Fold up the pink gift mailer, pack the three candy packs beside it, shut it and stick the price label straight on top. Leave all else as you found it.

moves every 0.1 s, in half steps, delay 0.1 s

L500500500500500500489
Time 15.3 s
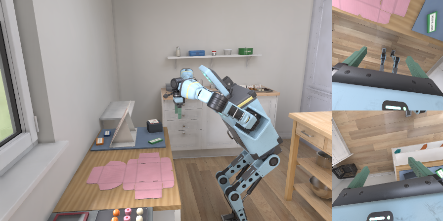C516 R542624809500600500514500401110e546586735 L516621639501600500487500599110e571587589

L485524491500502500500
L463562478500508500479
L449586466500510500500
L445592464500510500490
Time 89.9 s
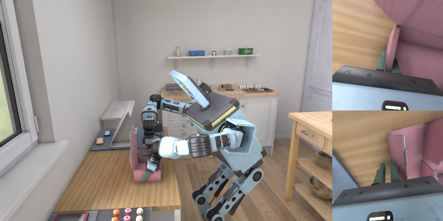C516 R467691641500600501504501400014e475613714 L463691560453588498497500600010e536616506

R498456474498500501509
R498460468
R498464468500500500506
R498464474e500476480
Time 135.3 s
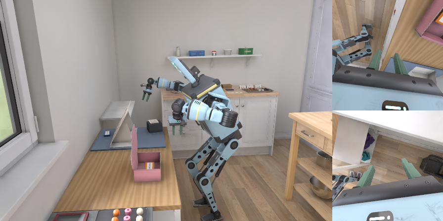C516 R433652886467591477443500582076e526614881 L518650630496596526401500485036e593612597

B482465575
B481463578
B481462580
B481462580
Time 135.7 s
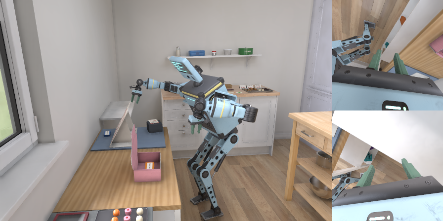C516 R408652864473591470425500567076e499614881 L549650634490596524407500463036e630612620

B481462581
B481462582
B481462580
B481462579
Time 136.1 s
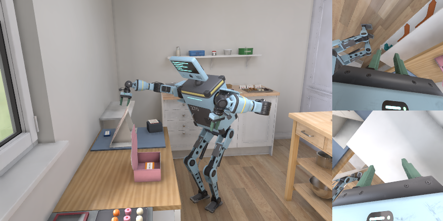C516 R388652835481591464411500546076e472614874 L581650648484596521419500441036e663612654

B482464576
B482466572
B483468568
B485471563
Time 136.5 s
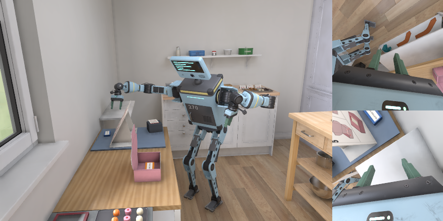C516 R375652804490591461403500524076e448614861 L607650667480596517435500424036e685612692

B486473559
B487475553
B488478547
B490482539
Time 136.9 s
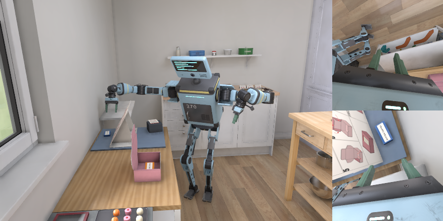C516 R371652778498591460400500506076e432614848 L624650686477596513450500413036e696612725

B492485532
B494489525
B495492518
B497496509
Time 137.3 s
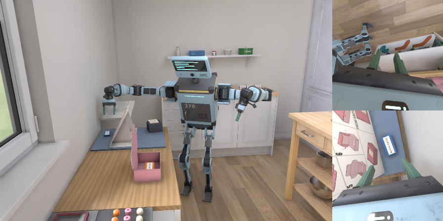C516 R370652763502591460400500495076e424614839 L632650698476596510460500409036e700612744

hold
hold
hold
hold
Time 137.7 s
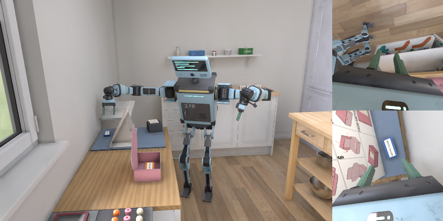C516 R371652761503591460400500494076e423614837 L633650700476596510461500408036e700612747

hold
R493536475497492500500
R485570448492486499497
R484586437492484499500
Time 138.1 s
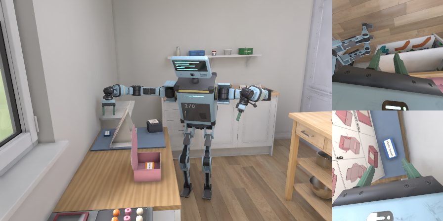C516 R370652760503591459400500493076e422615836 L633650700476596510461500408036e700612747

R483576445493484501500
R491546466493490501500
R497514490
R498500501
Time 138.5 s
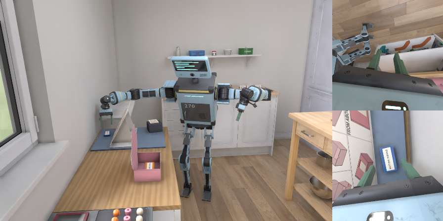C516 R367670747509588454402500481073e421620823 L633650699476597510461500408036e700612747

hold
hold
hold
hold
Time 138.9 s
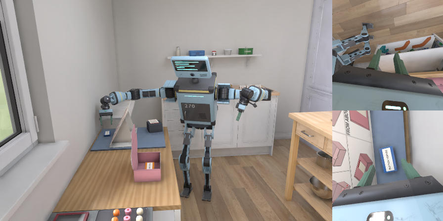C516 R367670748509588454402500481073e421620823 L633650700476596510461500408036e700612747

hold
hold
R501500502
hold
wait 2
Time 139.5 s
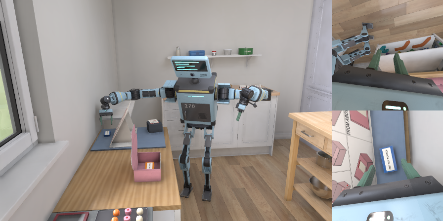C516 R367670748509588454402500481073e421620824 L633650700476596510461500408036e700612747

R500530503
R500560503
R500566500
R500556500
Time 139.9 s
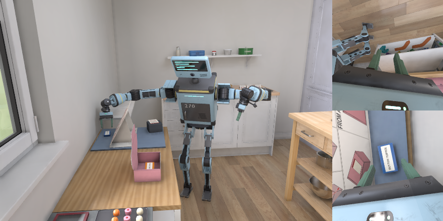C516 R367679748509588454402500481073e421622823 L633650700476596510461500408036e700612747

R500550500
R500542500
R500524500
hold
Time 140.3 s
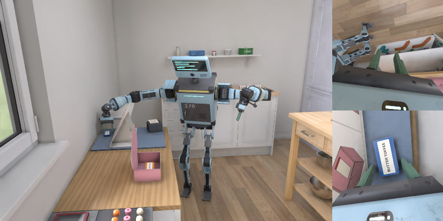C516 R367689748509588454402500481073e421625821 L633650700476596510461500408036e700612747

R500500500
R500500500500500500476
hold
hold
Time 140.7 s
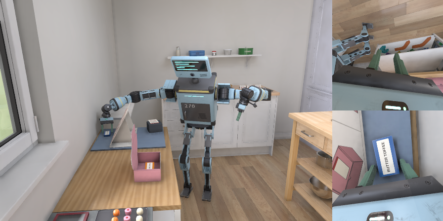C516 R367689748509588454402500481059e422626821 L633650700476596510461500408036e700612747

hold
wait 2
R500496500
R500476500
R500452500
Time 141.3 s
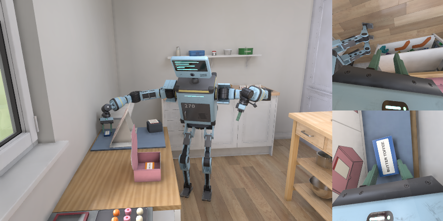C516 R367688748509588454402500481053e422626821 L633650700476597510461500408036e700612747

R500442500
R500446500
R500468500
hold
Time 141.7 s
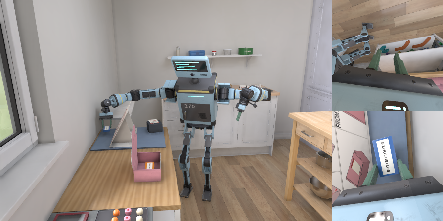C516 R367677748509588454402500482053e421622823 L633650700476596510461500408036e700612747

hold
hold
hold
R504450499
R509402498
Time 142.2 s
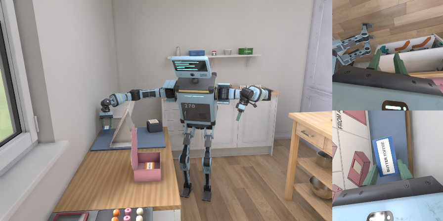C516 R367676748509588454402500481053e421622823 L633650700476597510461500408036e700612747

R525384496500496500500
R544388491500492500500
R559394487500492500500
R565396485500490500500
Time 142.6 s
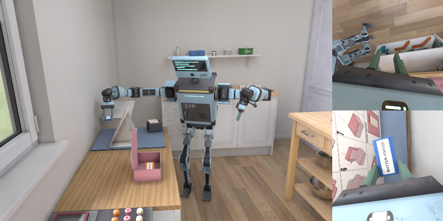C516 R374651747510588454403500478053e421617826 L633650700476597510461500408036e700612747

R565400485500490500500
R566400484499490498500e500478490 Le500502500
R571402483500488497500
R575406482500488500500
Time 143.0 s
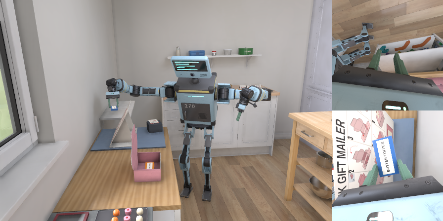C516 R389628744514588455404500470053e421613827 L633650700476597510461500408036e700612747

R582420479500486500500
R588430477499484498500
R596444474499484498500
R601462470500482500500
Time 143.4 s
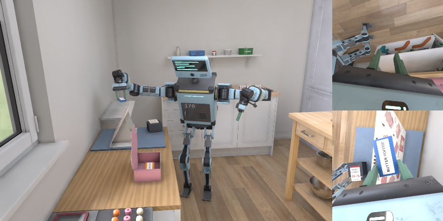C516 R407611739518588457408500460053e421609821 L633650700476597510461500408036e700613747

R600490463500480500500
R598516457500478497500
R596538454500478497500e501508479
R596554454500478500500e500510480
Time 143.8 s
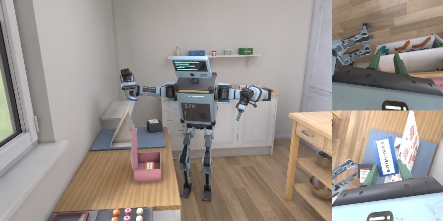C516 R430611731525588460416500446053e421609815 L633650700476597510461500408036e700613747

R594558452500478500500e502512473
R587556455499480498500
R554534471499488498500
R517512492
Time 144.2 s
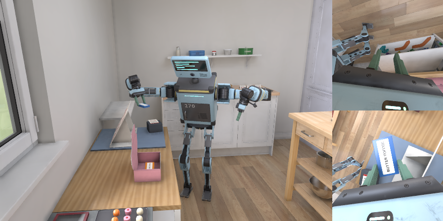C516 R450623722531588465425500434053e422611809 L633650700476597510461500408036e700612747

hold
R498498501500500500500
hold
R499500498
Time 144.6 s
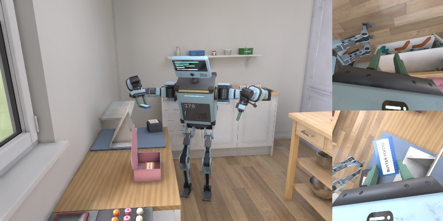C516 R450623721531588465425500434053e422612808 L633650700476597510461500408036e700612747

B501501499
B501503498
B502504497
B503506495
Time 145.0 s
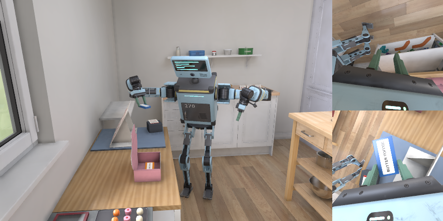C516 R450623721531588465425500434053e422612808 L633650699476597510461500408036e700612746

B504508493
B505509492
B505510491
B506512490
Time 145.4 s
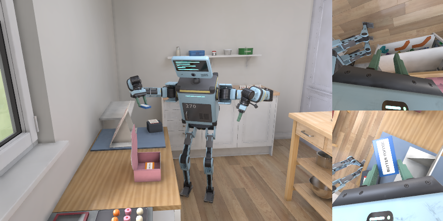C516 R451623721530588464423500436053e425612808 L633650695476597511459500409036e701612741

B507514489
B508516487
B509517485
B509518484
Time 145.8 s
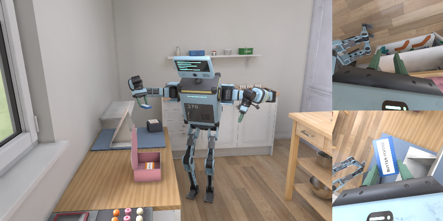C516 R453623720529588463421500439053e429612808 L634650687476597512455500411036e703612732

B510520483
B511522482
B512523481
B513524480
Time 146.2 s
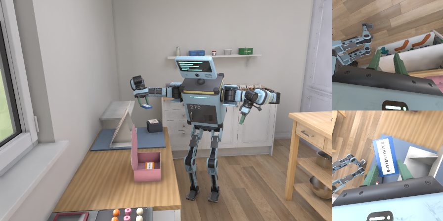C516 R455623720527588461418500443053e436612809 L634650677477597513450500413036e706612718

B513525479
B514527477
B515528476
B515529475
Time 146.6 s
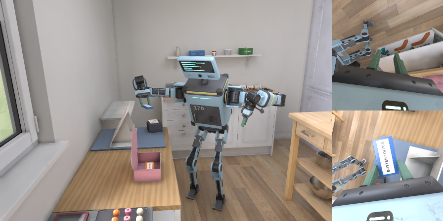C516 R457623719524588460414500449053e444612808 L633650664478597514445500417036e708612700

B516530474
B516531474
B517532473
B518534472
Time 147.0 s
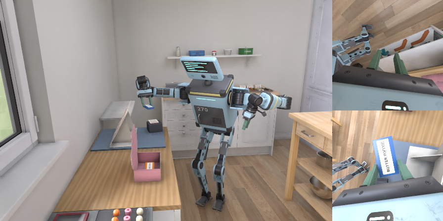C516 R460623717521588458411500455053e455612808 L632650650479597516439500421036e708612679

B518534471
B518535470
B519535470
B519537469
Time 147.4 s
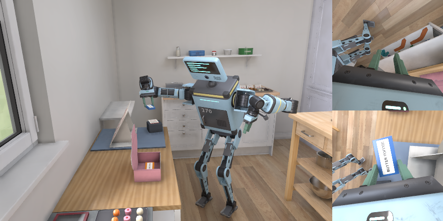C516 R464623715517588456407500464053e466612806 L628650631481597518431500427036e707612655

B519537469
B520537468
B521538467
B521538467
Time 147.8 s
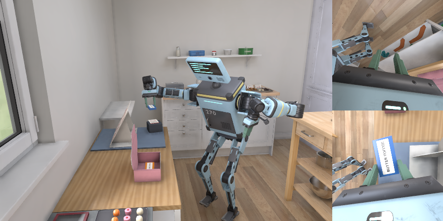C516 R467623712512588455404500473053e478612802 L622650612483597520425500434036e704612629

B520539468
B521540467
B521540466
B521539466
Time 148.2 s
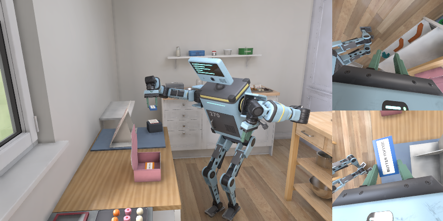C516 R470623709508588454402500482053e490612797 L615650596484597521419500441036e697612602

B521539466
B522540466
B522540466
B521540466
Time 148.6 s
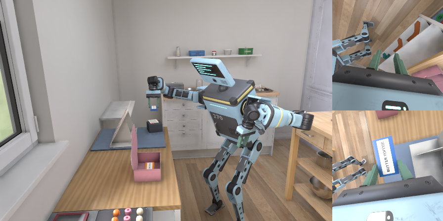C516 R473623705503588453400500494053e502612791 L604650576487597523413500451036e687612575

B521540466
B520539467
B520538468
B521538468
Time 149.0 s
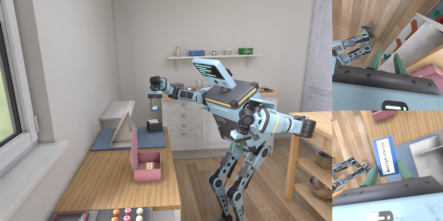C516 R476623701498588453400500504053e514612784 L592650559490596524408500461036e675612549

B521538467
B520537468
B519537468
B519537469
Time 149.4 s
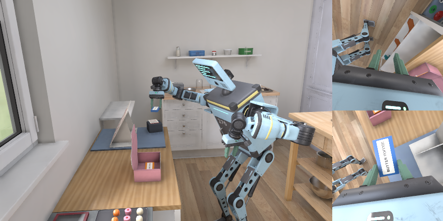C516 R477623698493588454401500514053e524612776 L579650544492597525405500470036e661612527

B519536470
B519535471
B518534471
B517533472
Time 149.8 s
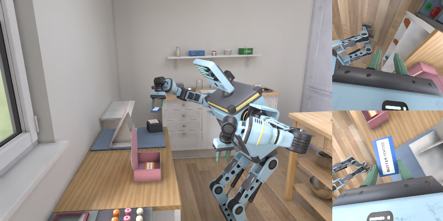C516 R479623694489588454403500523053e532612767 L566650532494597526402500479036e645612506

B517532472
B517531473
B516530475
B515529476
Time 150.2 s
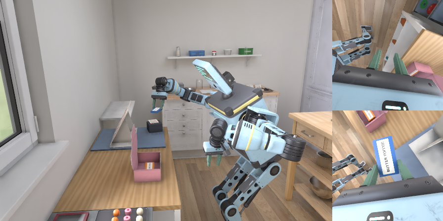C516 R480623690485588455405500531053e540612759 L553650522497596526401500487036e630612489

B514528476
B514527477
B513525478
B512524480
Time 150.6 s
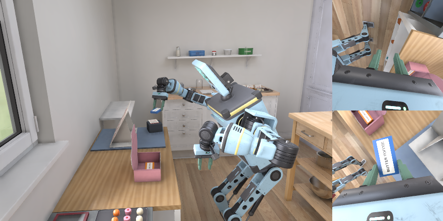C516 R481623687482588457408500538053e545612751 L542650514498596526400500495036e615612476

B512523481
B511521482
B510520483
B509518485
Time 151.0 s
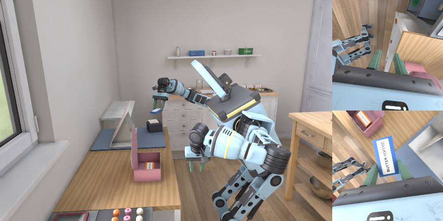C516 R481623685480588458410500544053e549612745 L532650508500596526400500500036e603612465

B509517486
B508516487
B507514488
B506512489
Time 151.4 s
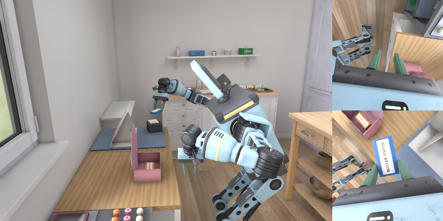C516 R481623683478588459412500547053e552612740 L524650504501596526400500505036e593612458

B506510491
B505509492
B504508494
B503506496
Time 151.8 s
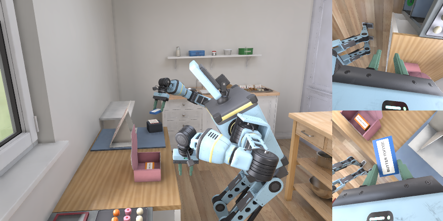C516 R481623682477588459413500550053e554612737 L519650502502597526400500507036e586612454

B502504497
hold
hold
hold
